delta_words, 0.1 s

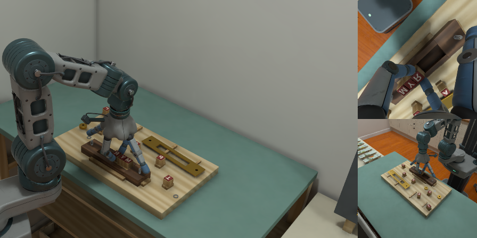R -110 872 1157, -4 99 11, 60 -7 80, 20, tips 0 -19 157, 119 0 142, 0 20 157, -119 0 142. Camera 956, 5 53 85, 100 -10 0

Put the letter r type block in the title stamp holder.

R right 2 down 3 away 1 tipnear 2 tipleft 2 close 15t500502499i500500499m500497499r500500499
